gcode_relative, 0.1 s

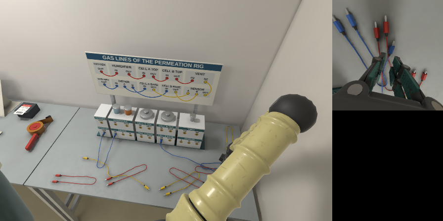R 414 -736 914, 6 4 -100, -56 83 0, 22. Camera -8 -194 1945, 69 -25 -68, -32 -95 3

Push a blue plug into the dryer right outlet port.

G91 G1 X-0.5 Y1.0 Z0.6
